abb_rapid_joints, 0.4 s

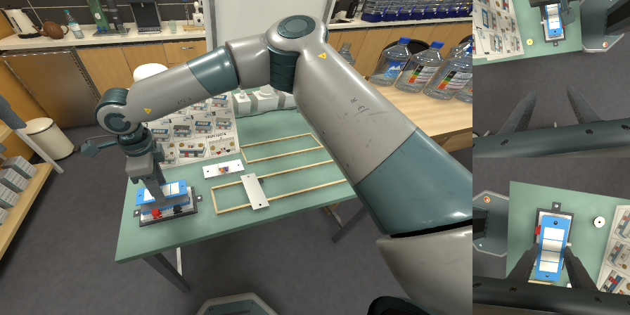R joints 106 -6 -102 96 -75 75 0, 466 170 892, 0 0 -100, 99 14 0, 55. L joints 133 65 -104 110 -64 107 -34, 472 403 1115, 0 0 -100, -99 -15 0, 66. Torso joints 608. Base. Camera 135 -7 1335, 70 -9 -71, -13 -99 0
T_ROB_R: MoveAbsJ [106.1,-6.4,-102.4,95.7,-75.2,74.7,0.1], vmax, fine, tool0;
T_ROB_R: g_MoveTo 54.9;
T_ROB_L: MoveAbsJ [133.2,64.6,-104.0,110.0,-64.0,107.2,-34.0], vmax, fine, tool0;
T_ROB_L: g_MoveTo 66.0;
Set_torso [607.7];
Set_base [0.0,0.0,0.0];

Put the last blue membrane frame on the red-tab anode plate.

T_ROB_R: MoveAbsJ [103.6,-6.5,-102.4,92.2,-72.8,75.8,-3.7], vmax, fine, tool0;
T_ROB_R: g_MoveTo 44.0;
Set_base [0.0,0.1,0.0];
